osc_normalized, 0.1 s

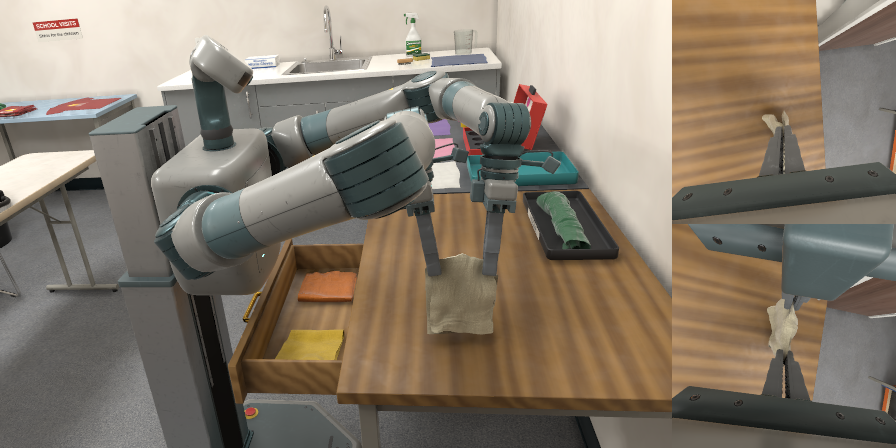R 482 -147 976, 17 -20 -97, 0 -98 20, 5. L 582 -148 975, -9 -19 -98, 0 -98 20, 4. Base. Camera 471 -1057 1497, -16 89 -42, 99 14 -9

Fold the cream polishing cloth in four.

[0.002, -0.001, 0.000, 0.000, 0.000, 0.000, 0.97, 0.002, -0.003, 0.002, 0.000, 0.000, 0.000, 0.96, 0.000, 0.000, 0.000]
